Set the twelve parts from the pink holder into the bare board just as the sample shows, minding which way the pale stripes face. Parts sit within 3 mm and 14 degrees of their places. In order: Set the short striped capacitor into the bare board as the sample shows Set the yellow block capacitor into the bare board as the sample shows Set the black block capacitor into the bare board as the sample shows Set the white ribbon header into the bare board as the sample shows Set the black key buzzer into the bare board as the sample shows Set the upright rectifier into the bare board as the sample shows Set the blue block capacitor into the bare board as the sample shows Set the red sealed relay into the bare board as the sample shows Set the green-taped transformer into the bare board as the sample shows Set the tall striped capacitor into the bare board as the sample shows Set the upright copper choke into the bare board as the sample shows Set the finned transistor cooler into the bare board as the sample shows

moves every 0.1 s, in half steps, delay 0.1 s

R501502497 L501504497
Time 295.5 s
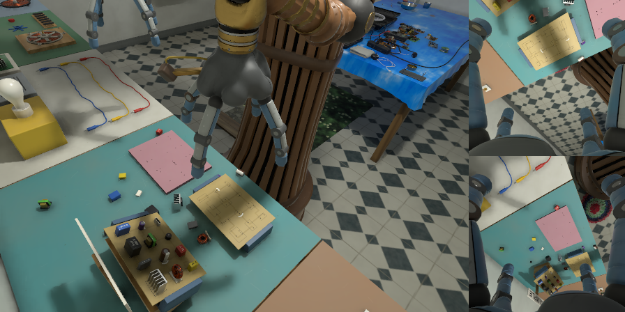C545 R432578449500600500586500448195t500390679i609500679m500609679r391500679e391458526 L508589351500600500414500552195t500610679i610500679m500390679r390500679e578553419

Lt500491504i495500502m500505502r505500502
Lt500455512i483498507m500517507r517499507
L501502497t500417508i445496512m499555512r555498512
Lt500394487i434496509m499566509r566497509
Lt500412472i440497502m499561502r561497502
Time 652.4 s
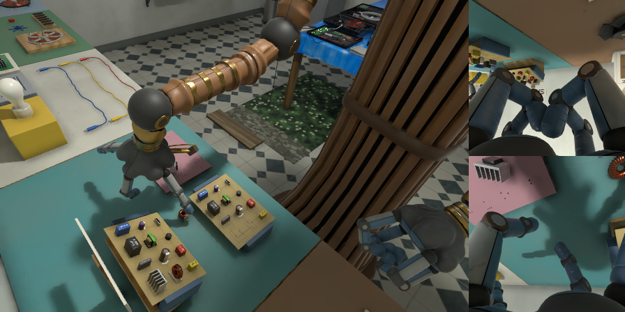C545 R452647366476596514453501412043t500469679i646500657m500531679r354500657e535573430 L574629305424563483559554440001t500508597i505496606m500487625r491504618e715552350

Lt500503567i502505421m501504400r495494406
Lt500505569i504503423m501502402r499494405
Lt500503567i505503421m501500400r497494407
R495512498 Lt500504569i501504422m501499400r495494406
R493524498499498498500 Lt500503566i505503421m501504400r499494405
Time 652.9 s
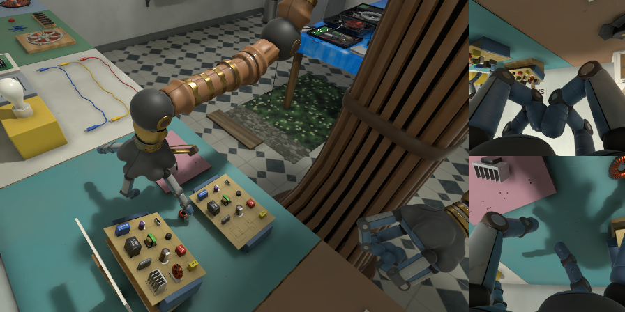C545 R452647366475596513453500412043t500469679i646500657m500531679r354500657e535574430 L574629305424563483559554440001t500508597i505495606m500487625r491504618e715552350

R493528498 Lt500503567i502505422m501502402r497494407
R495524498 Lt500505569i504503423m501500400r495494406
R497520497 Lt500503567i505503421m501499400r499494405
R497516497 Lt500505569i501504422m501504400r497494407
R495512498 Lt500503567i505503421m501502402r495494406
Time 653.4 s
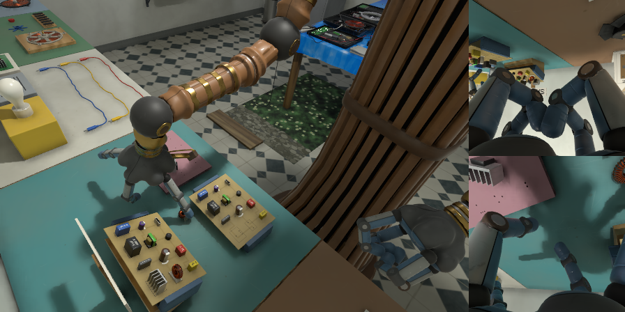C545 R452652366476596513454500411043t500469679i647500657m500531679r354500657e535573430 L574629305424563483559554440001t500508597i505495606m500487625r491504618e715552350

R492510501 Li502505422m501500400r499494405
R487508505 Lt500503566i504503423m501499400r497494407
R482506509 Lt500503567i505503421m501504400r495494406
R478506511 Lt500505569i501504422m501502402r499494405
R477506511 Lt500503566i505503421m501500400r497494407
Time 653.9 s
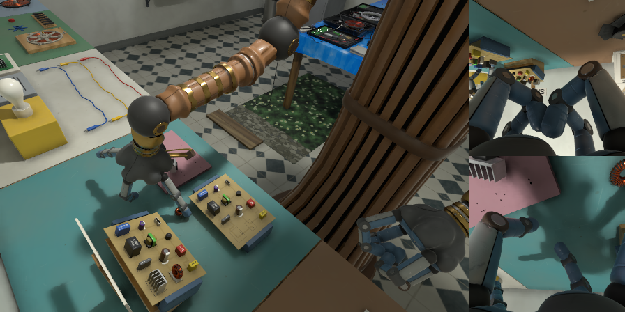C545 R449653368476596513454500411043t500469679i646500657m500531679r354500657e534573430 L574629305424563483559554440001t500508597i505496606m500487625r491504618e715552350

R477506511 Lt500505569i502505421m501499400r495494406
R477508511 Lt500503567i504503423m501504400r499494405
R476506509 Li505503421m501502402r497494407
R474506510 Lt500505569i501504422m501500400r495494406
R476506509 Lt500503567i505503421m501499400r499494405
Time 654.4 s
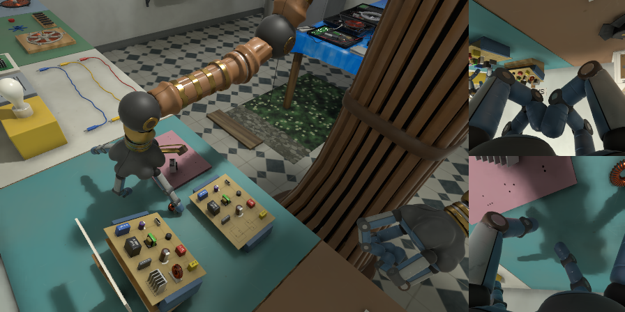C545 R444653372476596513454500411043t500469679i646500657m500531679r354500657e532572430 L574629305424563483559554440001t500508597i505495606m500487625r491504618e715552350

R477506511 Lt500505569i502505422m501504400r497494407
R477508511 Lt500503567i504503423m501502402r495494406
R478508511 Li505503421m501500400r499494405
R483506507 Lt500503566i501504422m501499400r497494407
Lt500503567i505503421m501504400r495494406
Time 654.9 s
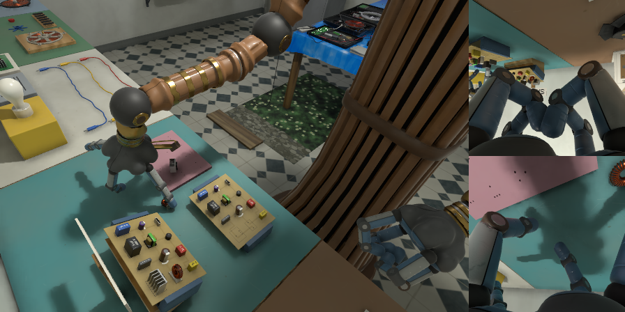C545 R439653375476596513454500411043t500469679i646500657m500531679r354500657e529571430 L574629305424563483559554440001t500508597i505496606m500487625r491504618e715552350

R495502498 Lt500505569i502505422m501502402r499494405
R497496497 Lt500503567i504503423m501500400r497494407
R499484496 Lt500504569i505503421m501499400r495494406
R499472496 Lt500503566i501504422m501504400r499494405
R497474497 Lt500503567i505503421m501502402r497494408
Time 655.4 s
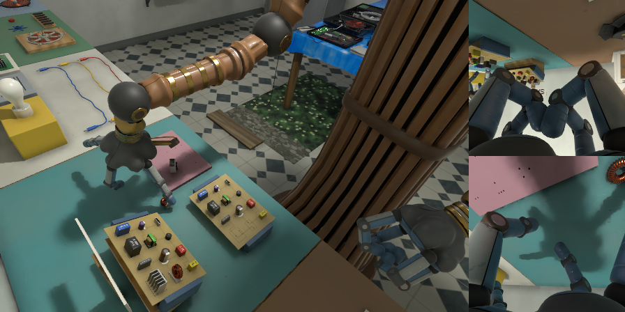C545 R439649375476596513454500411043t500469679i646500657m500531679r354500657e529571431 L574629305424563483559554440001t500508597i505495606m500487625r491504618e715552350

Lt500505569i502505422m501500400r495494406
Lt500503566i504503423m501499400r499494405
Lt500505569i505503421m501504400r497494407
R497506497 Lt500503567i501504422m501502402r495494406
R509506490497504497500t500502500m500497499r500500501 Li505503421m501500400r499494405
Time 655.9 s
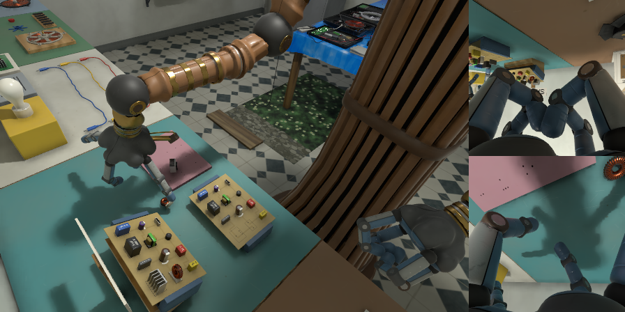C545 R439646375476596513454500411043t500469679i646500657m500531679r354500657e530572431 L574629305424563483559554440001t500508597i505495606m500487625r491504618e715552350

R529506482493512492500t500505498i496500504m500492497r504500503 Lt500505569i502505422m501499400r497494407
R552506473488522485500t500501499i499500501m500497499r501500501 Lt500503567i504503423m501504400r495494406
R567504463485528482500t500499501i500500499m500501501r499500499 Lt500505569i505503421m501502402r499494406
R571508462484528481500 Lt500503567i501504422m501500400r497494407
R564516466486526482500 Li505503421m501499400r495494406
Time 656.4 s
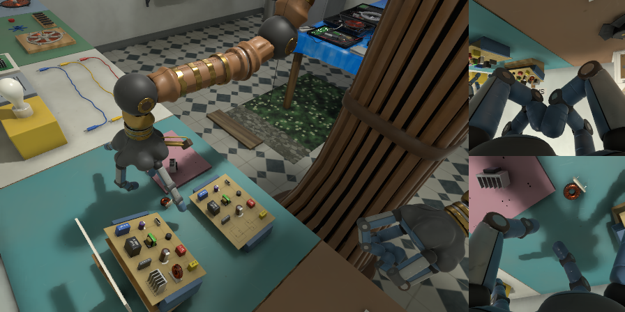C545 R453646368488599506439497421038t500470679i644500659m500528678r357500660e533573431 L574629305424563483559554440001t500508597i505496606m500487625r491504618e715552350

R549518472491520482500 Lt500503566i502505421m501504400r499494405
R535518480492514486500i500500501m500501500 Lt500503567i500504422m501502402r497494407
R520514486494510491500 Lt500505569i502503420m501500400r495494406
R506510493i500500501 Lt500503567i502504422m501499400r499494405
Lt500504569i502504420m501504400r497494407
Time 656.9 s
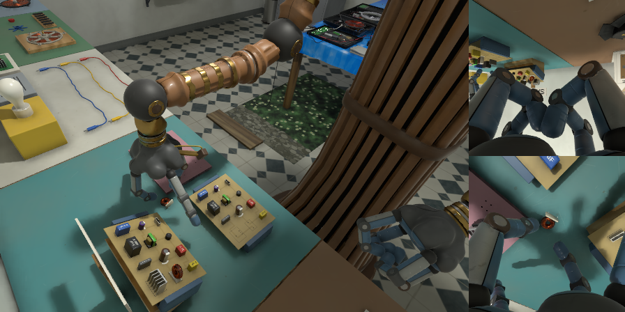C545 R465648362499600500427499432040t500470679i646500658m500530679r356500659e537574431 L574629305424563483559554440001t500508597i505495606m500487625r491504618e715552350

Lt500503566i505505422m501502402r495494406
Ri501500499 Lt500503567i504504423m501500400r499494405
Lt500505569i502503420m501499400r497494407
Lt500503566i502504422m501504400r495494406
Lt500504569i502504420m501502402r499494405
R496506500 Lt500503567i505505422m501500400r497494407
Li504504423m501499400r495494406
Lt500504569i502503420m501504400r499494406
Lt500503567i502504422m501502402r497494408
R497510497 Lt500504569i502504420m501500400r495494406
R497532497 Lt500503567i505505422m501499400r499494406
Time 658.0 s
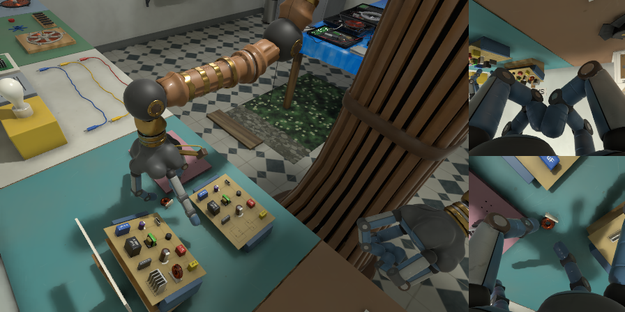C545 R465648363500600499427499432040t500470679i645500659m500530679r356500659e537574431 L574629305424563483559554440001t500508597i505495606m500487625r491504618e715552350

R496552495500498500500 Li503504423m501504400r497494408
R497554497 Lt500504569i505503421m501502402r495494406
R497542497 Lt500503567i504504422m501500400r498494407
R495526498 Lt500504569i504503423r497494408
Lt500503567i505505422m501504400r495494406
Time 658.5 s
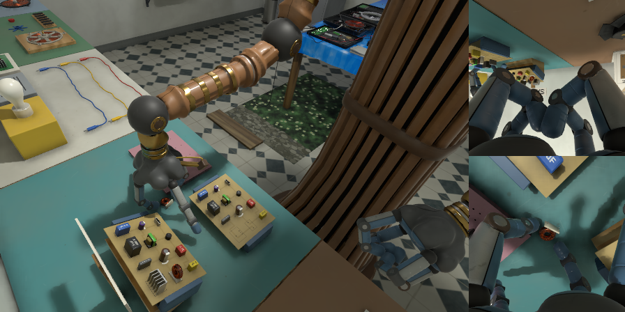C545 R465658362500600500427500431040t500470679i645500659m500530679r356500659e536574430 L574629305424563483559554440001t500508597i505495606m500487625r491504618e715552350

Li503504423m501502402r498494407
Lt500503566i505504421m501500400r496494405
Rt500504500m500497500r498500498 Lt500503567i502505422r495494406
Rt500506500m500495500 Lt500505569i504503423m501504400r498494407
Rt500506500m500495500 Lt500503567i505503421m501502402r496494405
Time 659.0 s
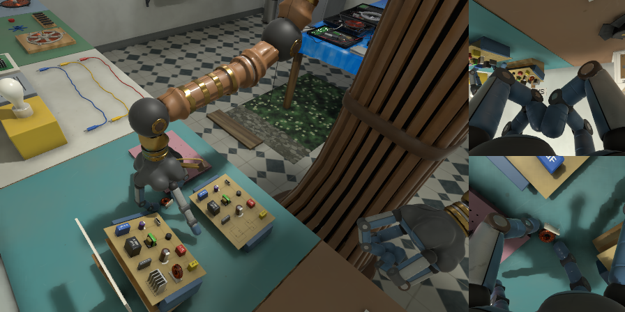C545 R465659362500600500427499431039t500471679i645500659m500529679r356500659e536574430 L574629305424563483559554440001t500508597i505495606m500487625r491504618e715552350

Rt500506500m500495500r498500498 Li501504422m501500400r500494405
Rt500506500m500495500 Lt500503566i505503421r497494407
Rt500506500m500495500 Lt500503567i502505422m501504400r496494405
Rt500502498m500497498 Lt500505569i500504422m501502402r500494405
Rt500505497i499500500m500493496r499500499 Lt500503567i502503420m501500400r497494407
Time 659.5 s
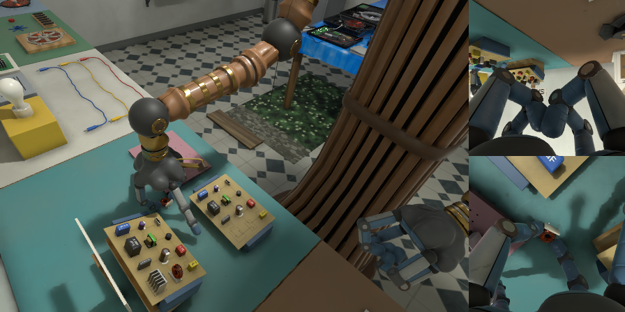C545 R465659362500600500427499431025t500479680i645500659m500524680r357500660e536574430 L574629305424563483559554440001t500508597i505495606m500487625r491504618e715552350

Rt500508495i495500504m500488493r503500503 Li502504422m501499400r496494405
Ri492500506m500488494r507500506 Lt500503566i502504420m501504400r500494405
Rt500509496i493500505m500488494r509500507 Lt500503567i505505422m501502402r498494407
Ri496500503r508500506 Lt500505569i503504423m501500400r496494405
R497498497t500508496i499500501r506500504 Lt500503567i505503421m501499400r500494405
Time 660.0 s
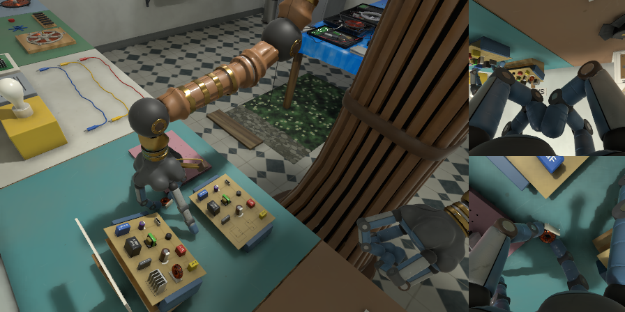C545 R465659362500600500427499431023t500480679i631500669m500523679r363500666e536574430 L574629305424563483559554440001t500508597i505495606m500487625r491504618e715552350

R497488497r505500503 Li504504422m501504400r497494407
R496468500i501500499r505500503 Lt500503566i503503423m501502402r496494405
R496450506502504499500r506500504 Lt500503567i505503421m501500400r500494405
R494448539501522497500r506500504 Lt500505569i501504422m501499400r497494407
R491458576499542498500i496500502r504500502 Lt500503567i502504420m501504400r496494405
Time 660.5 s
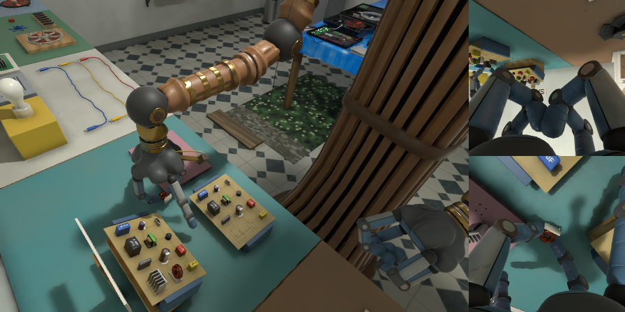C545 R465651363499600500427499432023t500480679i629500671m500523679r373500672e537574431 L574629305424563483559554440001t500508597i505496606m500487625r491504618e715552350

R489480603499556498500i495500503r501500500 Li505505422m501502402r500494405
R488498617502564499500i495500503 Lt500503566i503504423m501500400r498494407
R489508620502568499500i495500503r503500501 Lt500503567i505503421m501499400r496494405
R489508620501568497500 Lt500504569i504504422m501504400r500494405
R488508618501566497500i498500501r505500502 Lt500503567i503503423m501502402r497494407
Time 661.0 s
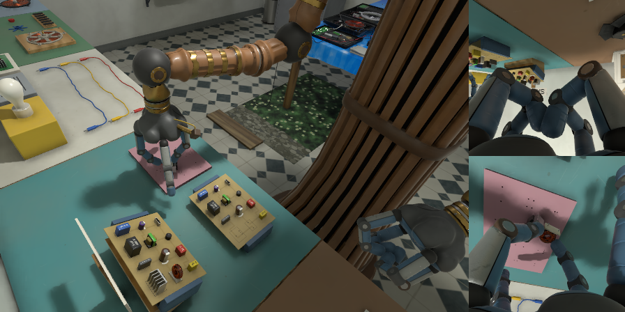C545 R463644390499600499402499479023t500480679i624500674m500523679r377500674e548580442 L574629305424563483559554440001t500508597i505495606m500487625r491504618e715552350

R488508618502566499500r505500502 Li505503421m501500400r496494405
R489506620504566499500 Lt500503566i501504422m501499400r500494405
R488506618504566499500i499500500r503500501 Lt500503567i502504420m501504400r497494407
R489512616502566499500 Lt500505569i505505422m501502402r496494405
R489520614500564500500i498500501 Lt500503567i503504423m501500400r500494405
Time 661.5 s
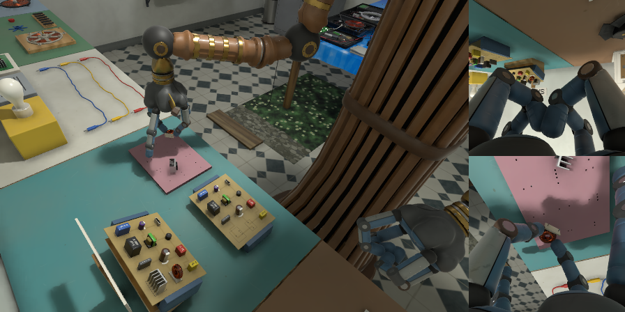C545 R461644423500600499409500542023t500480679i621500675m500523679r384500677e556582450 L574629305424563483559554440001t500508597i505495606m500487625r491504618e715552350

R489534609502560499500i497500501 Li505503421m501499400r497494407
R490544601502556499500 Lt500503566i504504422m501504400r496494405
R491548581502546499500 Lt500503567i503503423m501502402r500494405
R494548560502534499500i498500501 Lt500505569i505503421m501500400r497494407
R495542536503520501500 Lt500503567i501504422m501499400r496494405
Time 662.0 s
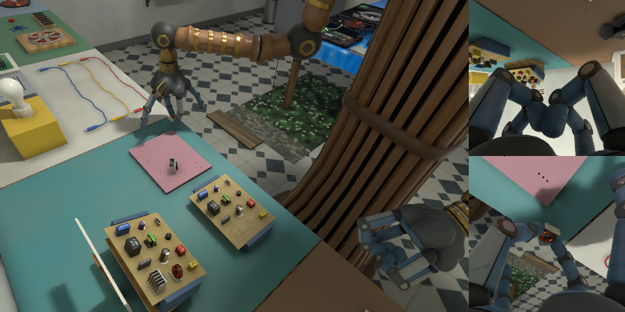C545 R459653452501600499445501584023t500480679i617500676m500523679r385500677e558582454 L574629305424563483559554440001t500508597i505495606m500487625r491504618e715552350

R496534517501508502500 Li502504420m501504400r500494405
R497522503501502502500 Lt500503566i505505422m501502402r498494407
Lt500503567i503504423m501500400r496494405
Lt500504569i505503421m501499400r500494405
R497506499 Lt500503567i504504422m501504400r497494407
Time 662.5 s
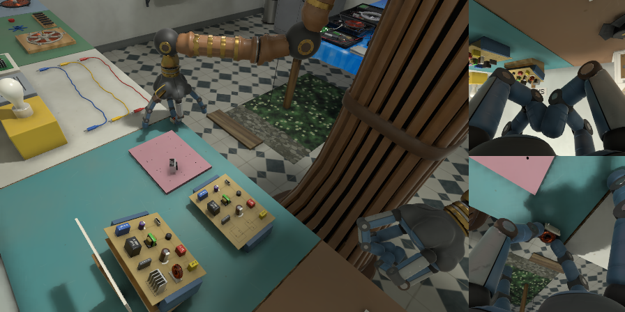C545 R458659457500600499454500589023t500480679i616500677m500523679r385500677e557582455 L574629305424563483559554440002t500508597i505495606m500487625r491504618e715552350

Rt500506497m500491496 Li503503423m501502402r496494405
Rt500502499m500497499 Lt500503566i505503421m501500400r500494405
Rt500499500m500501500 Lt500503567i501504422m501499400r497494407
Rt500499500m500501500 Lt500505569i502504420m501504400r496494405
Rt500498500m500502500 Lt500503567i505505422m501502402r500494405
Rt500497500m500502500 Li503504423m501500400r498494407
Rt500492500i506500497m500506500r494500497 Lt500503566i505503421m501499400r496494405
Rt500489500i517500491m500509500r482500491 Lt500503567i504504422m501504400r500494405
Rt500490500i517500490m500507500r480500489 Lt500504569i503503423m501502402r497494407
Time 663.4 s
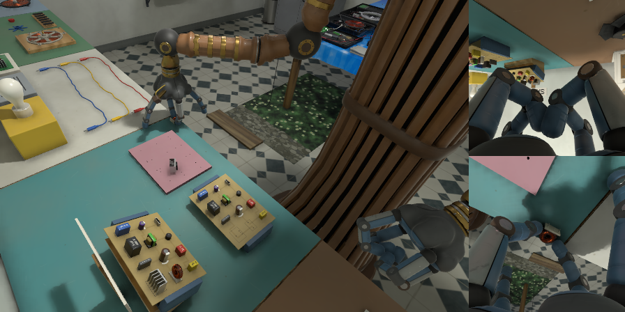C545 R458659457500600500454500589031t500476679i617500677m500526679r384500676e558582455 L574629305424563483559554440002t500508597i505495606m500487625r491504618e715553350

Rt500493500i516500489m500503500r484500490 Lt500503567i505503421m501500400r496494405
Rt500499500i514500490r487500490 Li501504422m501499400r500494405
R499502503497496508500t500502499i512500491m500497499r489500491 Lt500503566i502504420m501504400r497494407
R501500504489490517500t500510496i503500498m500488495r497500498 Lt500503567i505505422m501502402r496494405
R507498506483486524500t500515493i496500503m500479490r507500506 Lt500505569i503504423m501500400r500494405
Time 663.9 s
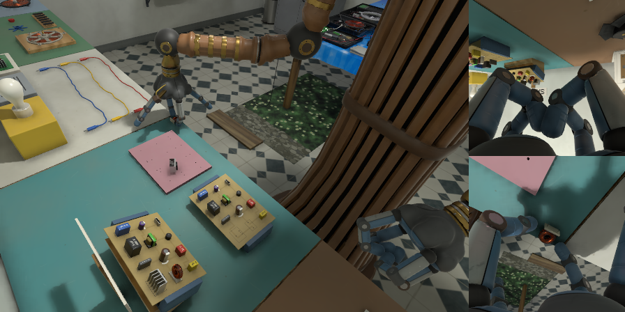C545 R458659457497600499453500588046t500467679i643500660m500532678r358500661e559583455 L574629305424563483559554440001t500508597i505495606m500487625r491504618e715552350

R510496509481484529500t500499502i502500498m500502502r498500498 Lt500503567i505503421m501499400r497494407
R513498510478484532500t500496502i503500497m500504502r496500497 Li504504422m501504400r496494405
R514502509476486533500t500493504i505500496m500512506r494500494 Lt500503566i503503423m501502402r500494405
R515504511474490534500e602492509 Lt500503567i505503421m501500400r497494407
R516506513474492532500r498500498 Lt500505569i501504422m501499400r496494405
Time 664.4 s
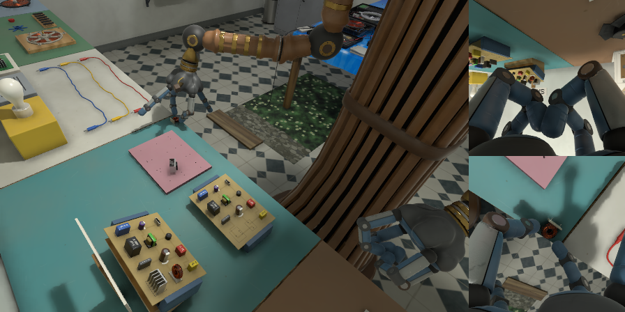C545 R461657459473594479440501580036t500471678i645500658m500526677r355500659e578583460 L574629305424563483559554440001t500509597i505496606m500487625r491504618e715553350

R518506512474492532500r497500497 Lt500503567i502504420m501504400r500494405
R518506512476492531500r497500497 Li505505422m501502402r497494407
R513506512480494527500r495500496 Lt500503566i503504423m501500400r496494405
R510506509483496522500r495500496 Lt500503567i505504421m501499400r500494405
R509508505485496517500 Lt500504569i502505422m501504400r497494407
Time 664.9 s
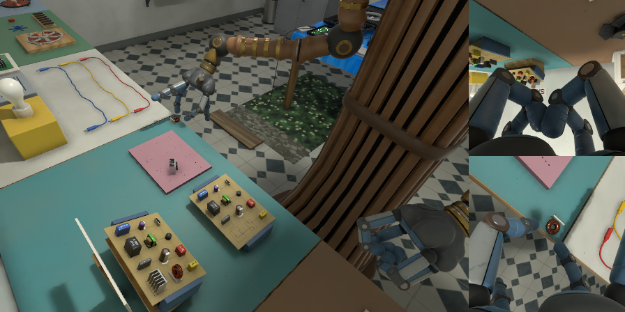C545 R465657461451576457434500575041t500469679i646500657m500530679r359500662e592582461 L574629305424563483559554440002t500508597i505495606m500487625r491504618e714553350

R504506505490498513500 Lt500503567i500504422m501502402r496494405
Li502503420m501500400r500494405
R500504500499500503500 Lt500503566i502504422r497494407
Lt500503567i502504420m501504400r496494405
Lt500505569i505505422m501502402r500494405
